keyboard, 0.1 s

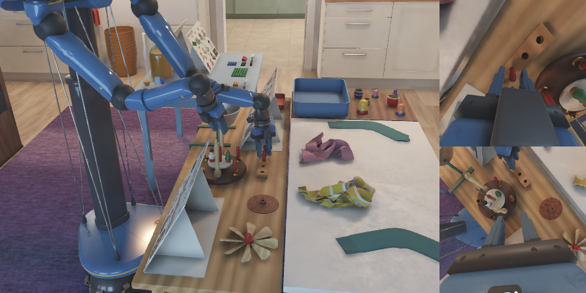R -27 730 1500, 27 90 34, 78 0 -63, 35. L 152 940 1675, 6 99 -14, -93 0 -36, 34. Base. Camera 999, -2 47 88, 100 4 0

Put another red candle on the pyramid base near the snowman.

L> f2
